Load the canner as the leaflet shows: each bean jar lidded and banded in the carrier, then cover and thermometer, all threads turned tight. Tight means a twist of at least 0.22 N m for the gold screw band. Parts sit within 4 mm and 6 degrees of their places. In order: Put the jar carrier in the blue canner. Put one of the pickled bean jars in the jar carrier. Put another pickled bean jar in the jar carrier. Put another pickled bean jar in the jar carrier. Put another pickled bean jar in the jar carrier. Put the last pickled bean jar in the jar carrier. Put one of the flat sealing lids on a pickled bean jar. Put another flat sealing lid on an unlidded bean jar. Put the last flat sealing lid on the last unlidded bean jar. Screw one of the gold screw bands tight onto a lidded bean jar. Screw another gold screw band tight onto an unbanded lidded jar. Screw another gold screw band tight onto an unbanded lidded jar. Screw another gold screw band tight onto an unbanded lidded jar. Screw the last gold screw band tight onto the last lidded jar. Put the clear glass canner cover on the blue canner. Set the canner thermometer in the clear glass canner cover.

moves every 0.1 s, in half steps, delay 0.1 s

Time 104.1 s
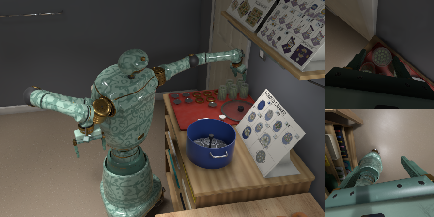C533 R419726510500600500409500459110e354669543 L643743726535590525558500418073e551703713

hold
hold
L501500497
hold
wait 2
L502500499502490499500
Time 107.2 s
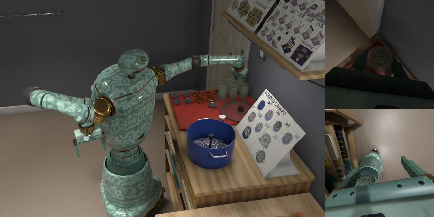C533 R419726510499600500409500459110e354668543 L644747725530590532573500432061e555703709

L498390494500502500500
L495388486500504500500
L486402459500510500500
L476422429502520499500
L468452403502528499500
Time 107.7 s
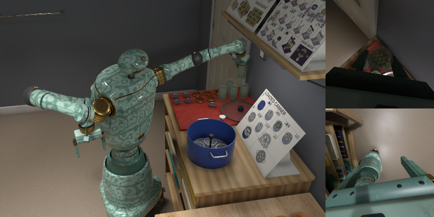C533 R419726510499600500409500459110e354668543 L642720718531590530569500427061e557696706

L461480389500532500500
L460494384498534501500
L458498381498534501500
L456498378498534501500e498498504
L457498379498534501500e502492496
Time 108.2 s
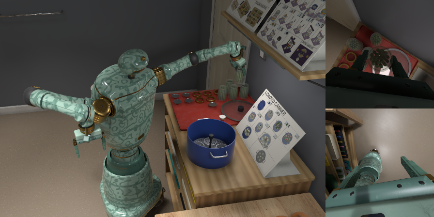C533 R419726510499600500409500459110e354668542 L631716688540590520544500410061e553698712

Re499496498 L456498378498534501500e508490490
L456500378499534503500e515492480
R500500500e502502503 L457498379499534503500e519488475
Re501506504 L456498378500536500500e520486469
L454496379500536500500e522484465
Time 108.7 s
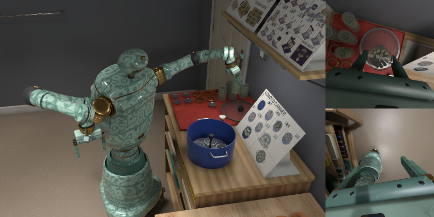C533 R419727510499600500409500459110e354668542 L619716656543590506514500401061e555695708

L453498377500534500500
L454498379498534501500
L452498380498534501500
L451498378498534501500
L452498380500534500500
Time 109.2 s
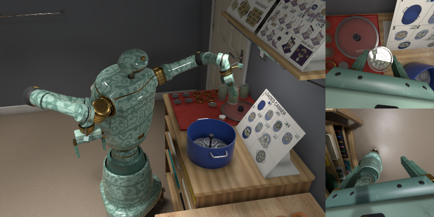C533 R419726510499600500409500459110e354668542 L606716623543590492482500402061e562691695

L453498382500534500500
L452498380497536499500
L451496378497536499500
L451498381500534500500
L450498380500534500500
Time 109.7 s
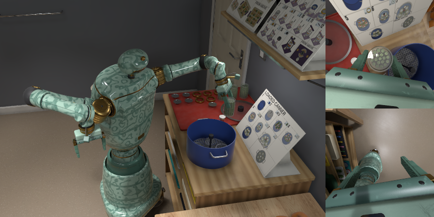C533 R419726510499600500409500459110e354668542 L593716591538590479451501413061e568688675

L452498380498534501500
L451496381497534499500
L452498383499534498500
L450498384500534500500
L451504388498532501500
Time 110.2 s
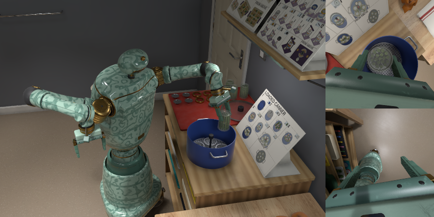C533 R419726510499600500409500459110e354668542 L580716559530590469426501432061e568687648

L462528412497526499500
L475554442497518499500
L488572472
L496580493500502500500
L498586501
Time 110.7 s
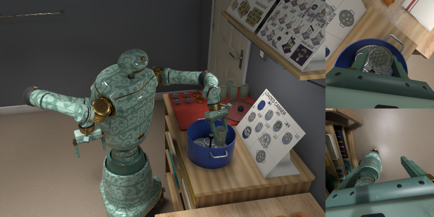C533 R419727510499600500409500459110e354668542 L573729541524590464416500446061e565695632

L499584503
L499566503
L498546501
L497524502
hold
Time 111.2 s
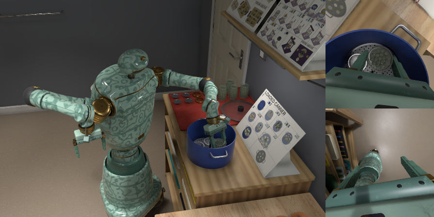C533 R419727510500600500409500459110e354668542 L573748542523590464416500446061e566707634

hold
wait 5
L499498503
L499502503
L499506503
L498508501
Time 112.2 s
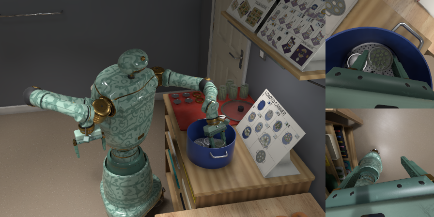C533 R419727510500600500409500459110e354668542 L573749542523590464416500446061e566708634

L498508501
L498508501
L499506503
L501506502
L500506500500500500510
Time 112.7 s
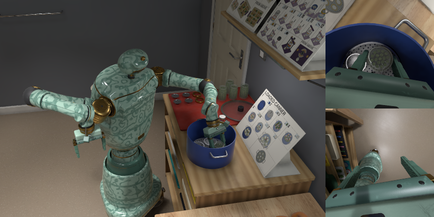C533 R419727510500600500409500459110e354668542 L573752542523590464416500446061e566709634

L498502501500500500509
hold
hold
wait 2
L500480500
L500456500
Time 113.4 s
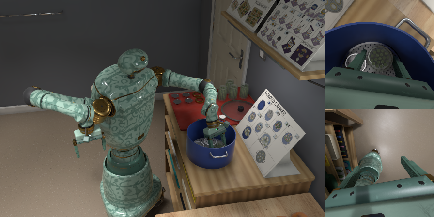C533 R419727510500600500409500459110e354668542 L573752542523590464416500446070e566710634

L498424501
L502408511500498500503
L518422544500490500500
L535448580500482500500
L548474606500478500500
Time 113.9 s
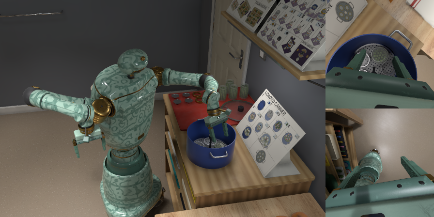C533 R419727510500600500409500459110e354668542 L575734546525590464418500443073e567699637

L551492618500476500500
L553500621500474500500
L550502620501474502500
L550502620501474502500
L553502621503472501500
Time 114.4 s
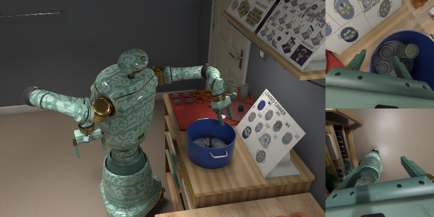C533 R419727510500600500409500459110e354668542 L588731576532590470432500426073e571698664

L552502622503472501500
L552502622501472502500
L552504622500474500500
L550504620502474499500
L550504620503474501500
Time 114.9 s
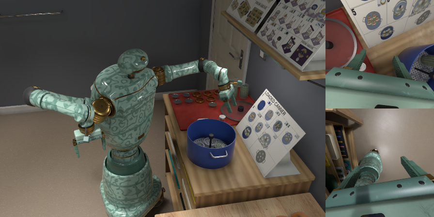C533 R419727510500600500409500459110e354668542 L603731609539590479453499412073e566699689

L549504619501474502500
L548504620500474500500
L548504620502474499500
L550504620502472499500
L549504619500472500500
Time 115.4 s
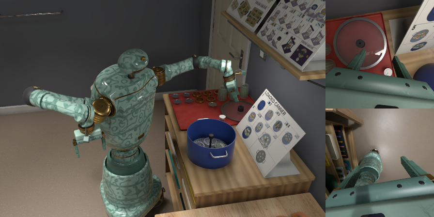C533 R419726510500600500409500459110e354668542 L617733641542590489476500403073e557702707

L548504620500474500500
L548502620502474499500
L549502619502474499500
L548502617500474500500
L547504618502474499500
